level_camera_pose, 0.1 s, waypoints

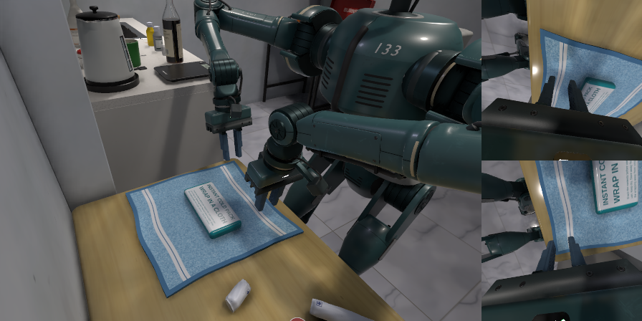R -7 417 626, 12 97 -21, -87 0 -50, 26. L 71 415 442, -10 98 16, -86 0 -50, 26. Base. Camera 475, 2 57 82, 100 -4 0
R498604406512597479413500450026 L518604361490598516414500450026 B500500500

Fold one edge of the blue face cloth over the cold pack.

R499608405513597477413500450026 L525607359488597521414500450026
